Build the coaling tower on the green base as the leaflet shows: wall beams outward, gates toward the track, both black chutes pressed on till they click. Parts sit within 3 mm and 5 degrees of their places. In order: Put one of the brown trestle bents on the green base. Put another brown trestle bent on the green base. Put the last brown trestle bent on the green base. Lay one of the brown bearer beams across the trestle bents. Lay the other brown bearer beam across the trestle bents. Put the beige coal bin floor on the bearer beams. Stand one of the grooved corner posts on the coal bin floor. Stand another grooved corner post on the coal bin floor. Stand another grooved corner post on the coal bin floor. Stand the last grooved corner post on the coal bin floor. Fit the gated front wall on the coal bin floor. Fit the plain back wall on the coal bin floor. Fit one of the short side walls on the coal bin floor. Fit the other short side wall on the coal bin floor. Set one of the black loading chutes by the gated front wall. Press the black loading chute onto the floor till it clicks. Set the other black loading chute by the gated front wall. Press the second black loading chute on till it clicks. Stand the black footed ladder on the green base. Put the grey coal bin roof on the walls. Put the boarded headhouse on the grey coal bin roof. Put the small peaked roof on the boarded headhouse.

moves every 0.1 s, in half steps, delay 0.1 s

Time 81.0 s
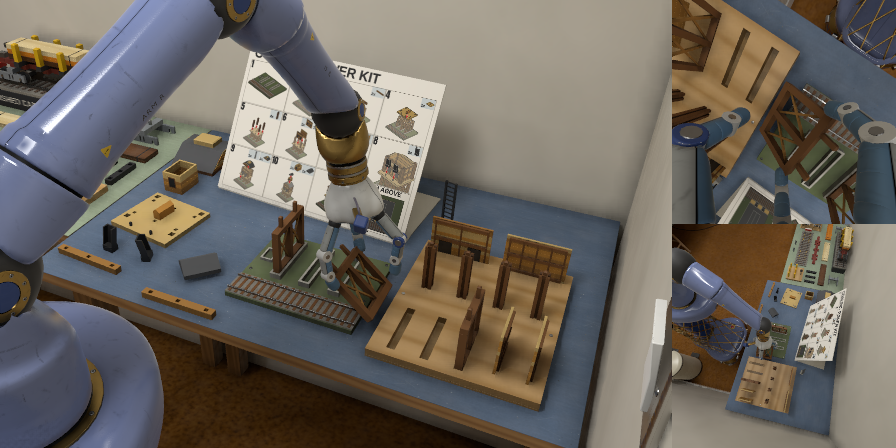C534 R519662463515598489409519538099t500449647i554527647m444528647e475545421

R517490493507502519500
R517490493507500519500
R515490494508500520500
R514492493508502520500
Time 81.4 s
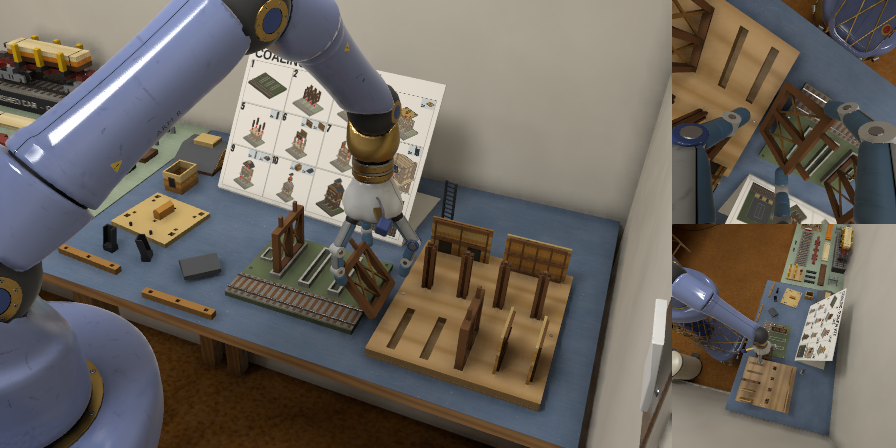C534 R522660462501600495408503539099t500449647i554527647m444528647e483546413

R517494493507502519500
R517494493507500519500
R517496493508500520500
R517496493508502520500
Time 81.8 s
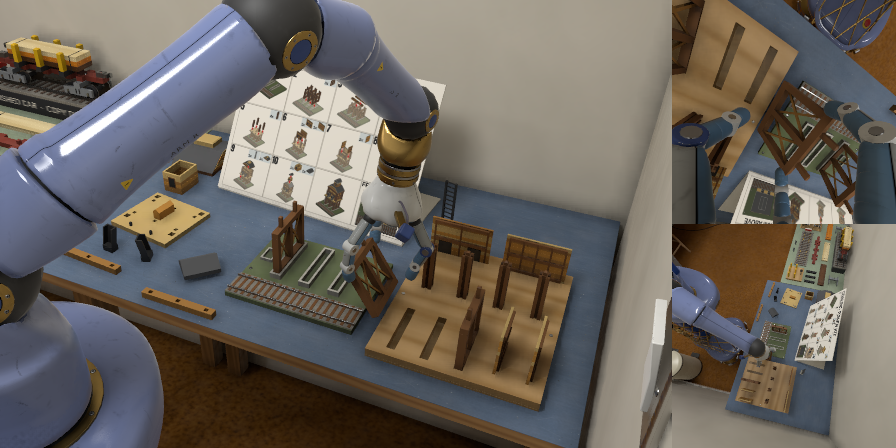C534 R526658460487599501409487539099t500449647i554527647m444528647e491550407

R516496492507502519500
R518498491507500519500
R519498493509500518500
R515500494508502516500
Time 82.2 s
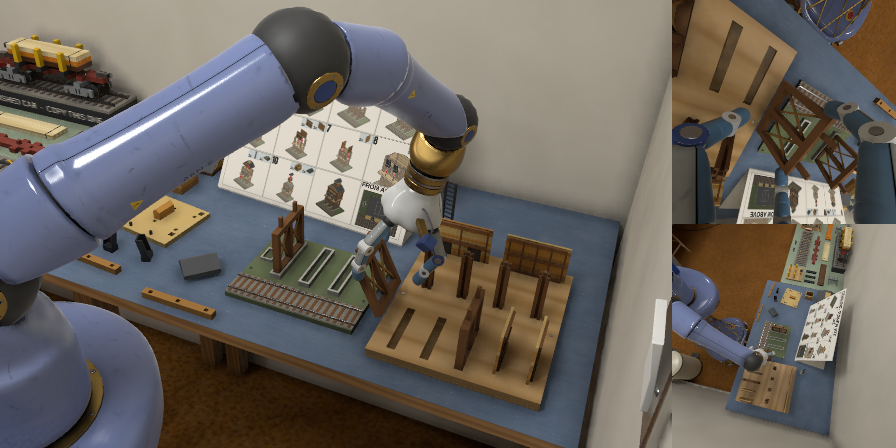C534 R529658459473596507412472539099t500449647i554527647m444528647e498556402

R511500494505502513500
R507500496502500508500
R502500499502500504500
hold
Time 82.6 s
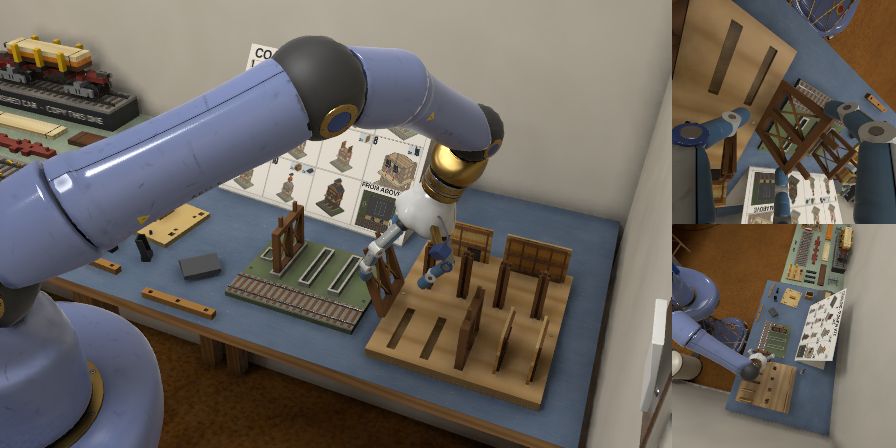C534 R531658458465593510415464538099t500449647i554527647m444528647e501562400

hold
hold
hold
hold
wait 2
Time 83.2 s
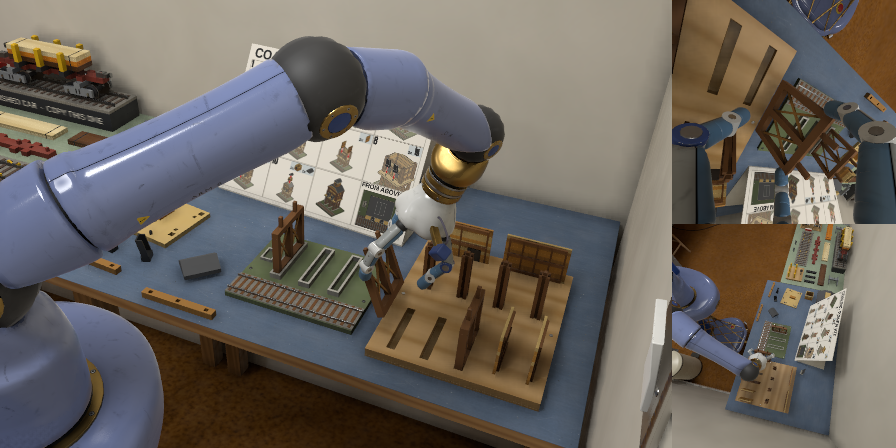C534 R531658458465593511415464538099t500449647i554527647m444528647e501562400

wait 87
R489494513
R475490526
R457490547504500507500
R440492563508500516500
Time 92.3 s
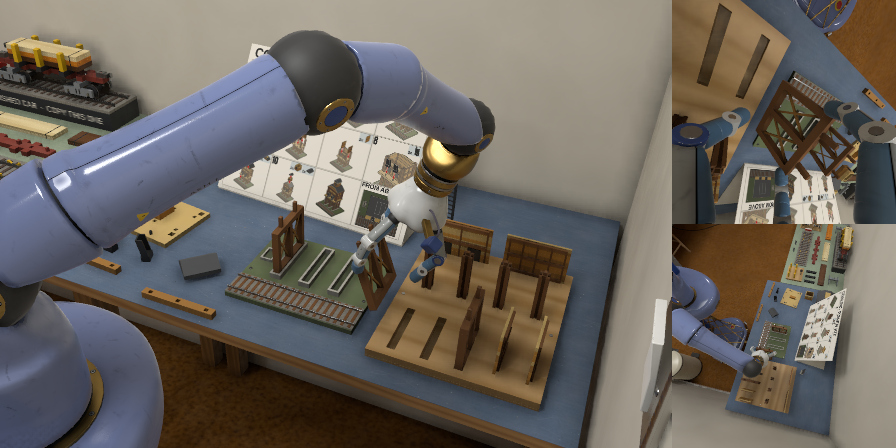C534 R527656462464593511415463538099t500449647i554527647m444528647e500561401

R430502573514502527500
R430512573518502534500
R443518559518502534500
R457520543514502527500
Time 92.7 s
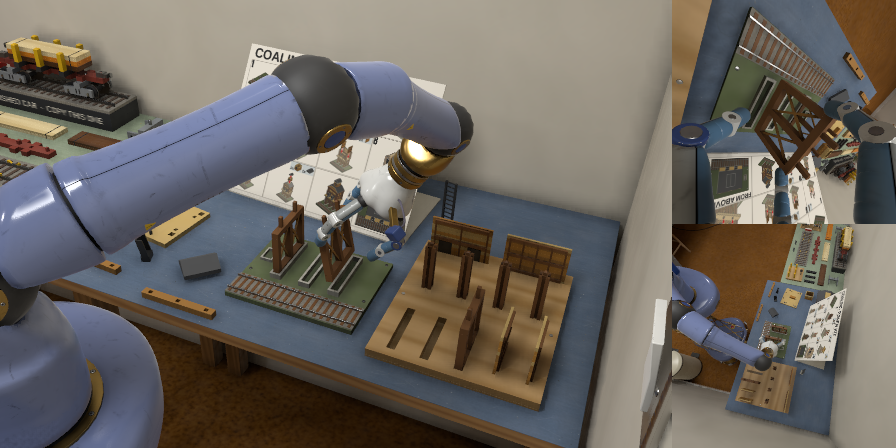C534 R512657478447582520425443534099t500449647i554527647m444528647e500569406

R473516526511502517500
R487510514506502508500
R496506505
R498502501501500502500
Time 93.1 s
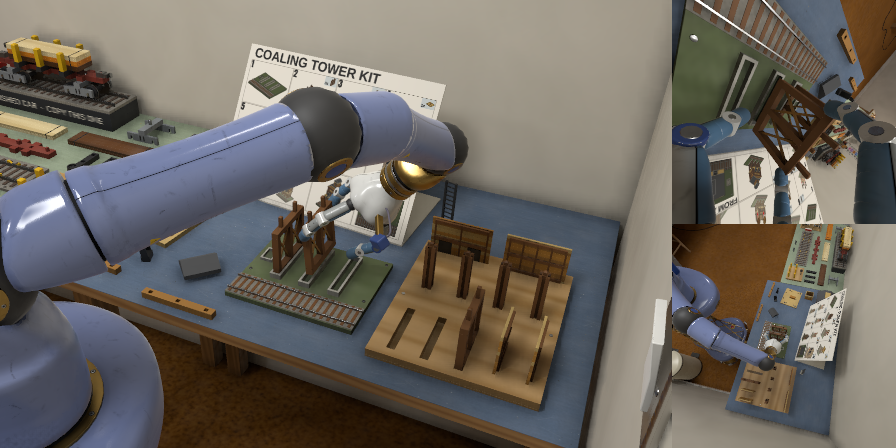C534 R507660483439575526432433531099t500449647i554527647m444528647e501578408

hold
hold
hold
hold
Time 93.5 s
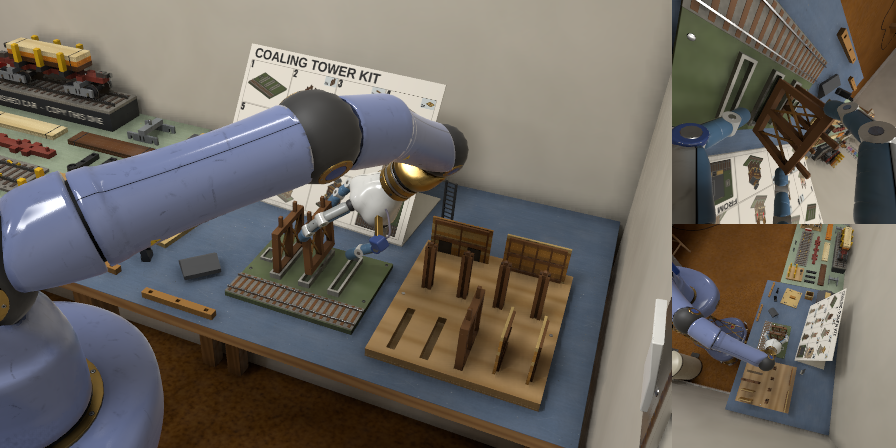C534 R506661483438574526433433531099t500449647i554527647m444528647e501579408

hold
hold
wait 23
R502502499501502502500
R502506499503502505500
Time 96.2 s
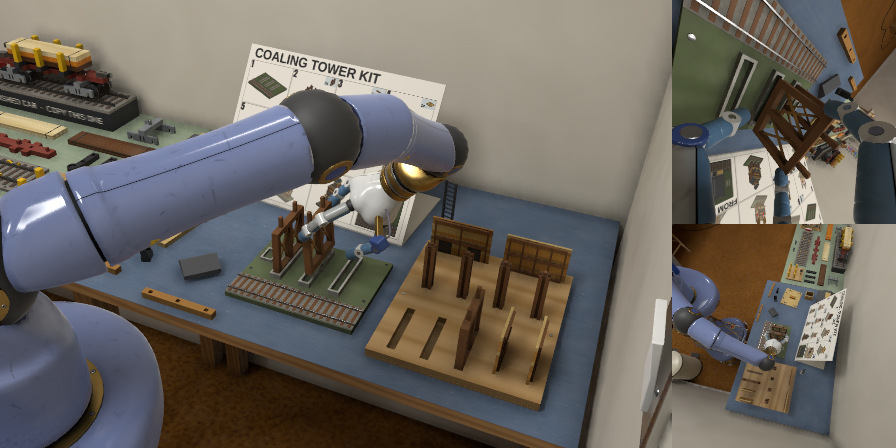C534 R506661483438574526433433531099t500449647i554527647m444528647e501579408

R499508498503500505500
R499508498503500505500
R499508498503500505500
R499508498503500505500
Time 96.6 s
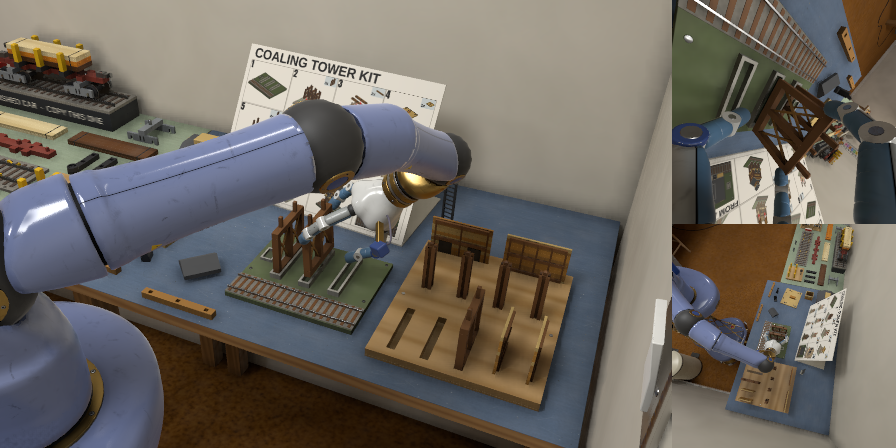C534 R506662483436571528435430530099t500449647i554527647m444528647e502582408

R500508500
R500506500501500502500
R500506500
R500508500
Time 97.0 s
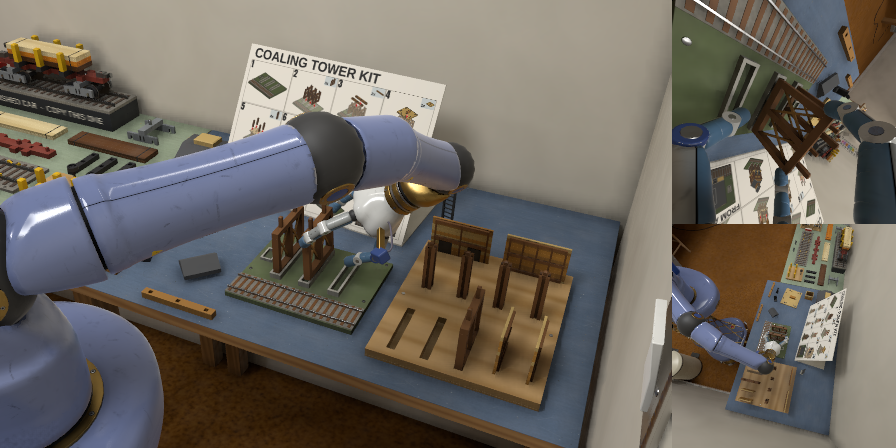C534 R506664483434569529437428529099t500449647i554527647m444528647e502585408

R500508500
R500510500
R500514500
R500500500500500500500
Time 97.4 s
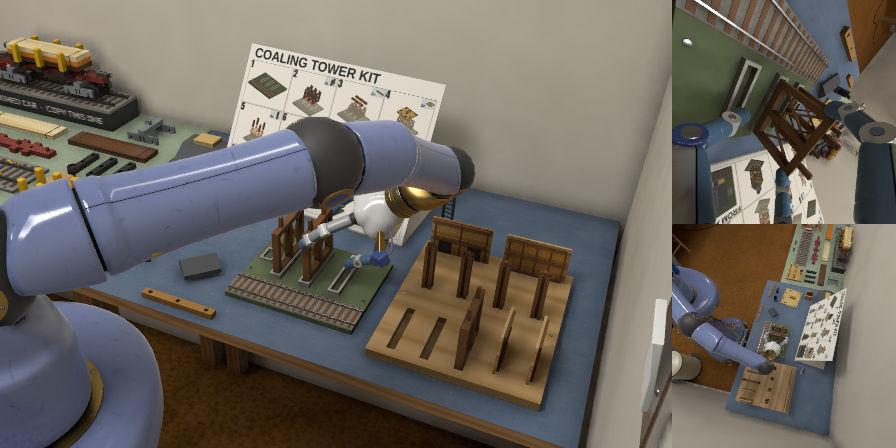C534 R506665483433569529438427529100t500449647i554529647m444530647e502586408

hold
hold
R500498500i488497500
hold
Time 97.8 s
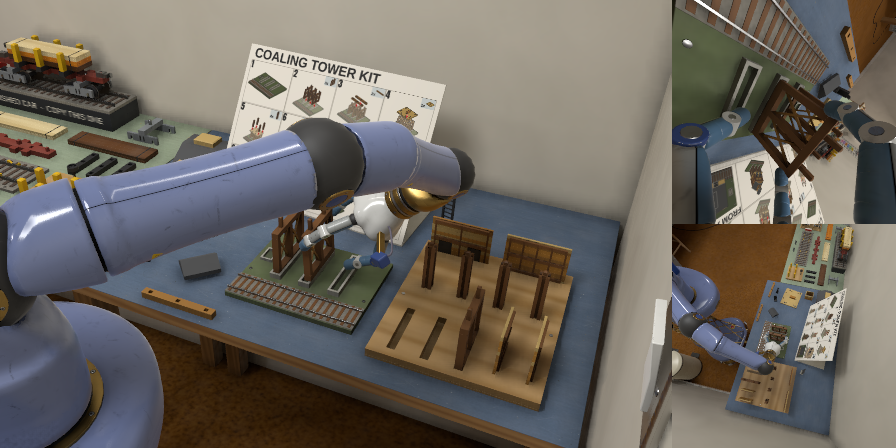C534 R506665483433569529438427529099t500449647i554527647m444528647e502586408

hold
hold
hold
hold
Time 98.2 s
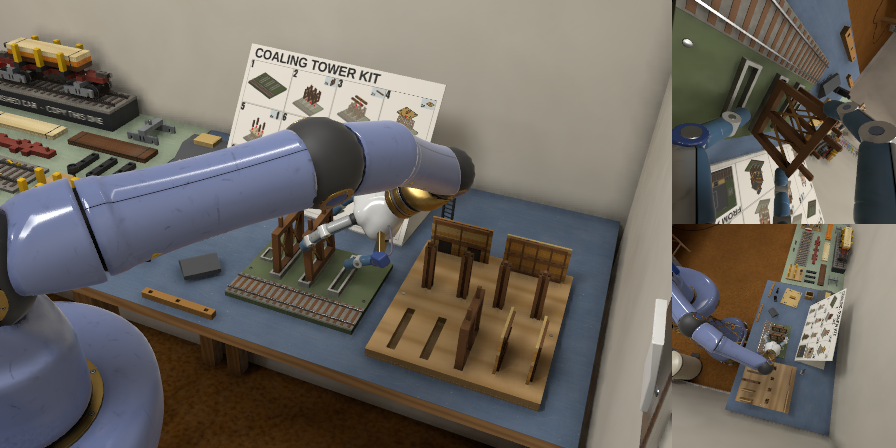C534 R506665483433569529438427529099t500449647i553526647m444527647e502586408

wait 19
R499498498501500502500
R497496499500500504500
R498496501501500506500
R498498501501500506500
R499500498503502505500
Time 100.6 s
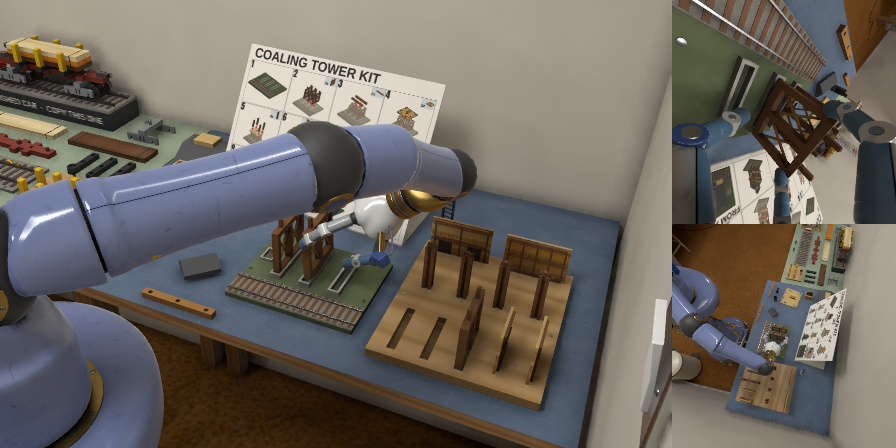C534 R506664483431566530440425528099t500449647i553526647m444527647e502587408

R499500498503502505500
hold
hold
R500498500
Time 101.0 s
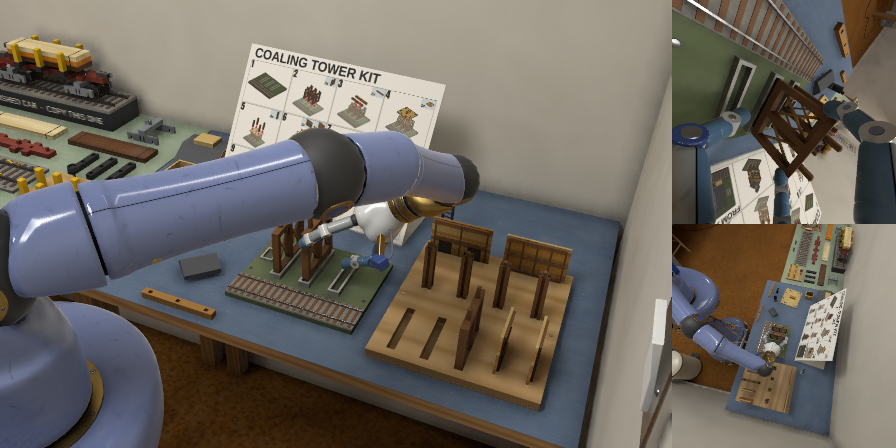C534 R506665483430564531442423528099t500449647i553526647m444527647e502589407

hold
hold
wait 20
R500502500
R500506500501498502500
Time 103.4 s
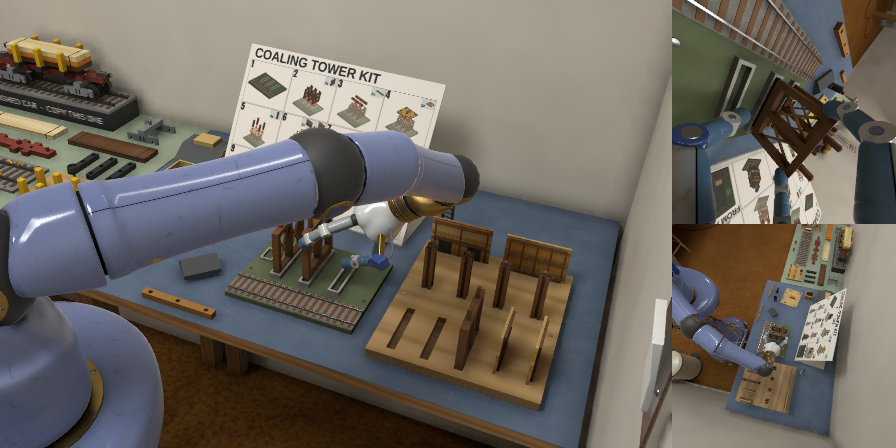C534 R506664483430564531442423528099t500449647i553526647m444527647e502589407

R498508501
R498506501
R499504498
R499506498
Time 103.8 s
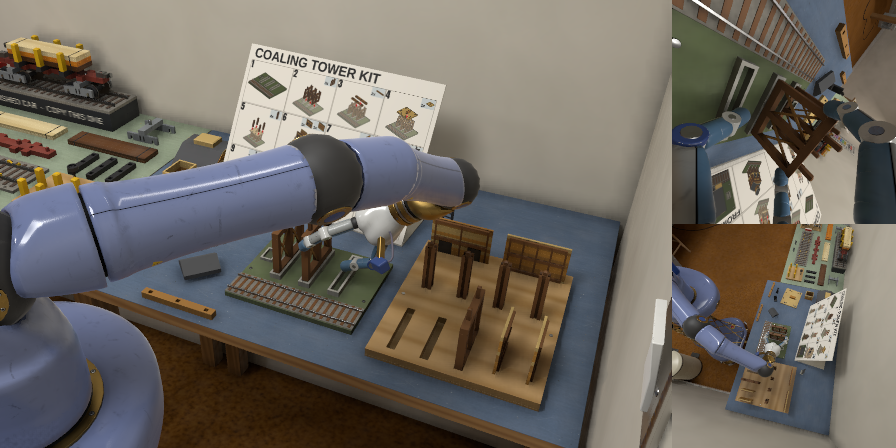C534 R506666483429563531443423527099t500449647i553526647m444527647e502591408

R500508500
R500510500
R500508500
R500506500
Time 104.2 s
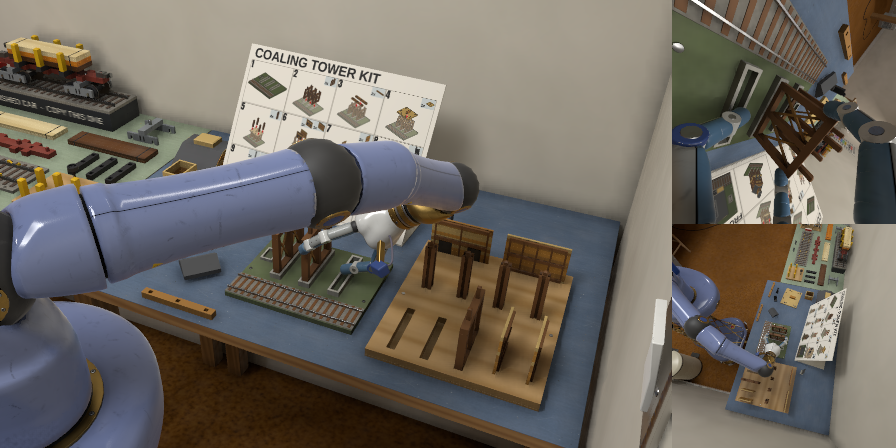C534 R506668483429563531443423527099t500449647i553526647m444528647e502593409

R500504500
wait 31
Rm512497501
Rt500497500i491499500m510498501
Rt500491501i498503501m504501501
Rt500485500i504506500m499505500
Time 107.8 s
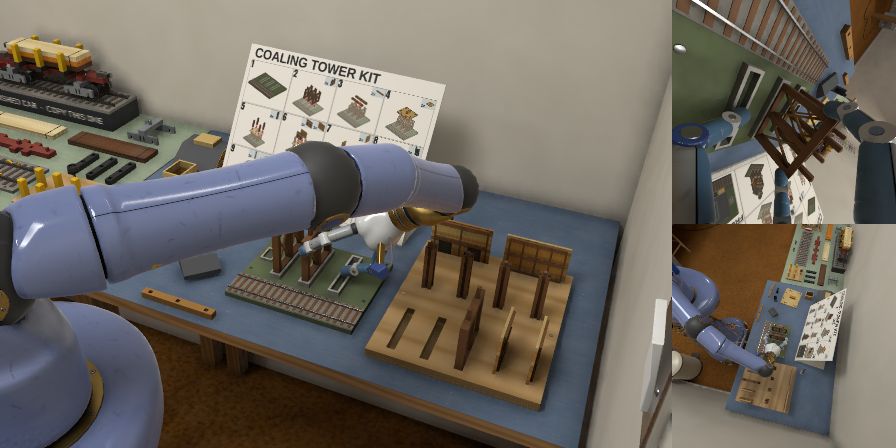C534 R506668483429563531443423527099t500449647i553526647m444528647e501594409

Rt500485500i505507500m498505500
Rt500484499i505507499m498505500
Rt500482498i503504499m498504499
Rt500481497i501501499m499501499
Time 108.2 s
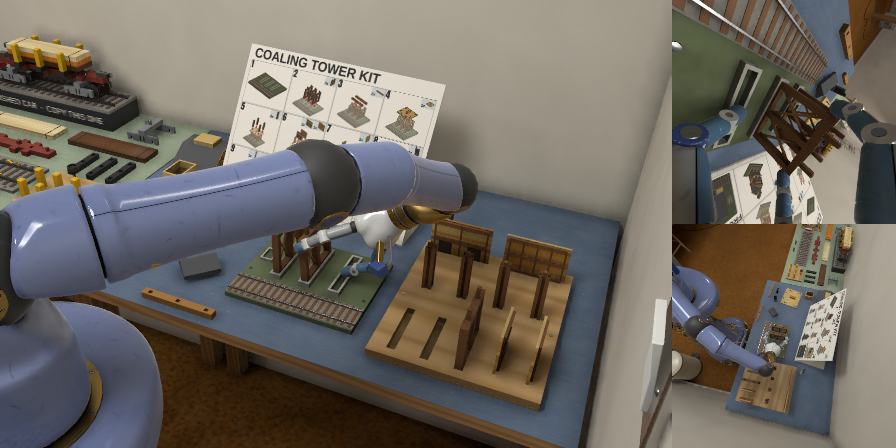C534 R505668483429563531443423527110t500444648i558533647m442533647e501593409

Rt500479497
R504508498t500478496m500499500
Rt500476495
Rt500475494
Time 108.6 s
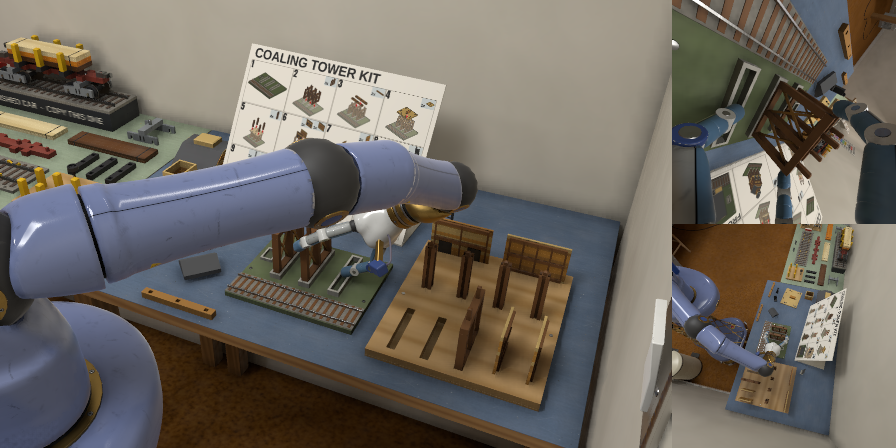C534 R505667483429563531443423527113t500442648i559534646m441534646e501593409

Rt500473493
Rt500472493
Rt500472493
Rt500472493
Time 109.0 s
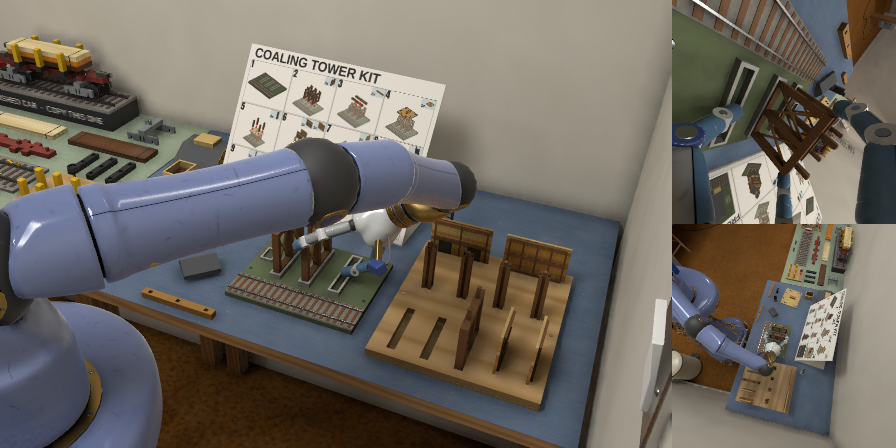C534 R505667484429563531443423527114t500440647i559534646m441534646e501593409

Rt500472493
Rt500471493
hold
R516504492
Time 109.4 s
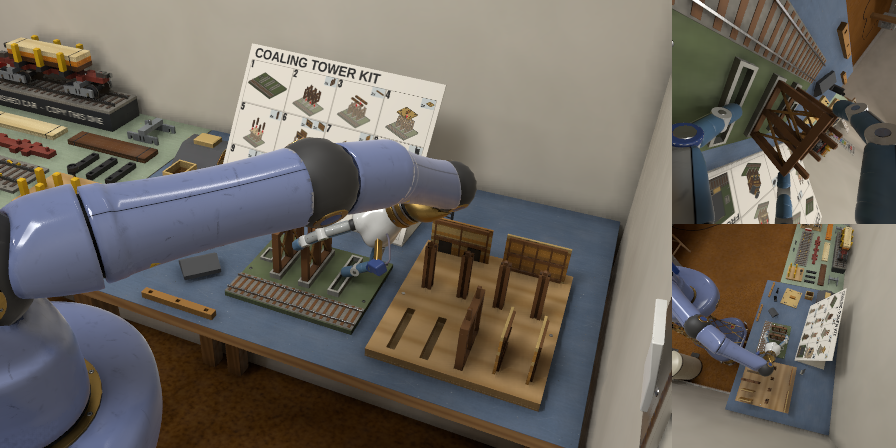C534 R505667484429563531443422527114t500440647i559534646m441534646e501593409

R529494487t500479495i498499500m502499500
R550476479497502499500t500498499i493496500m506497500
R574456468495504494500t500506500i489493500m511494500
R574446464483512489500t500514501i489493500m511494500
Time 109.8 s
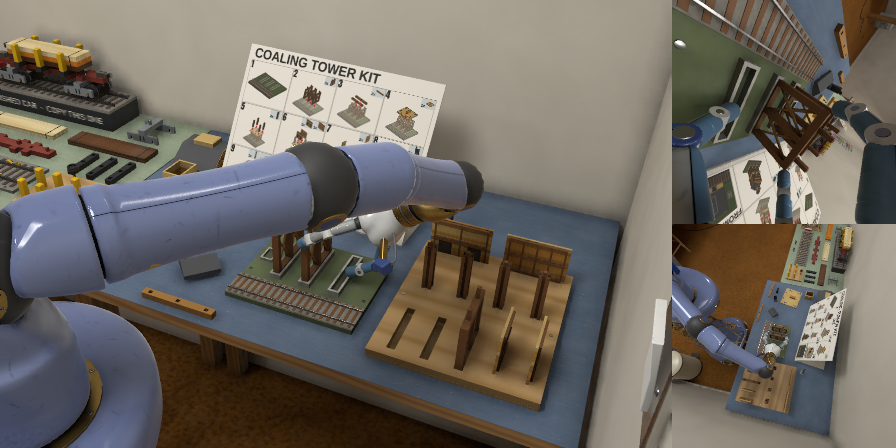C534 R510665482429563531444422528117t500431645i557533646m443533646e502594408

R574442459466524482500t500512501i489493500m511494500
R577446449457532478500t500506500i489494500m511494500
R576454442455536474500i489494500m511494500
R571464442458538472500t500504500i489494500m510494500
